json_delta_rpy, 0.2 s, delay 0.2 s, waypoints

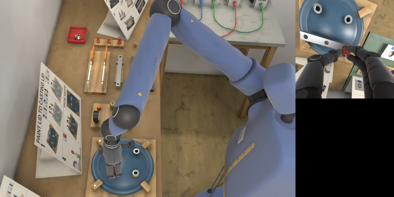R 645 167 125, 0 1 -100, -41 91 1, 12, tips 0 -18 176, 15 16 178, -15 17 177. Base. Camera 467 826 1389, 6 -63 -77, -98 -19 7

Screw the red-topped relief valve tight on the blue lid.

{"arm": {"position": {"x": -1.4, "y": 0.8, "z": 0.1}, "rotation": {"roll": 0.1, "pitch": 0.2, "yaw": -45.1}, "grip": 0.00, "thumb": {"thumb_x": 0.0, "thumb_y": 25.9, "thumb_z": -13.3}, "index": {"index_x": 0.0, "index_y": -21.7, "index_z": -9.4}, "middle": {"middle_x": 0.0, "middle_y": -21.2, "middle_z": -8.7}}, "base": {"forward": 0.4, "left": 0.0, "turn_left": 0.0}}
